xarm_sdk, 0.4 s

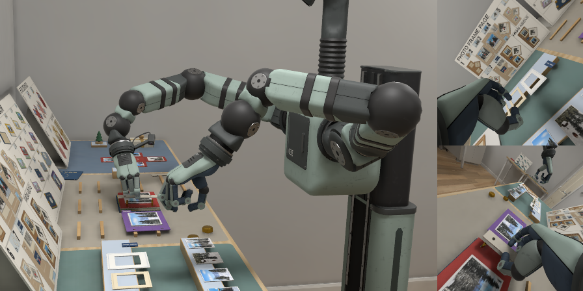R 512 -101 38, -20 1 -98, 1 100 1, 8, tips 14 24 90, 15 53 92, 5 37 56, -8 35 49. L 469 331 134, 1 -1 -100, -100 0 -1, 9, tips 15 -24 91, 15 -55 92, 5 -37 62, -8 -34 55. Base. Camera 648 1364 469, -22 -96 -19, -97 22 3
right.set_servo_cartesian([512.5, -100.7, 37.8, 179.6, -11.3, 179.3])
right.set_gripper_position(81)
right.move_thumb(14.4, 24.3, 90.4)
right.move_index(15.1, 52.6, 91.6)
right.move_middle(4.9, 36.7, 56.0)
right.move_ring(-8.3, 34.8, 49.2)
left.set_servo_cartesian([468.6, 330.7, 134.0, -179.5, -0.4, -90.1])
left.set_gripper_position(94)
left.move_thumb(14.6, -24.4, 90.5)
left.move_index(14.8, -54.7, 91.9)
left.move_middle(5.4, -37.0, 62.0)
left.move_ring(-8.3, -33.6, 55.1)
base.move(0.0, 0.0, 0.0)

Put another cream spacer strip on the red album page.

right.set_servo_cartesian([508.2, -107.0, 35.2, 179.4, -11.6, 179.4])
right.set_gripper_position(0)
right.move_thumb(14.6, 26.8, 89.2)
right.move_index(15.7, 48.7, 89.8)
right.move_middle(4.9, 36.7, 56.7)
left.set_gripper_position(92)
left.move_thumb(14.7, -24.0, 90.4)
left.move_index(14.8, -54.7, 91.8)
left.move_middle(5.4, -37.0, 62.2)
left.move_ring(-8.3, -33.6, 54.6)
base.move(0.0, -0.1, 0.0)
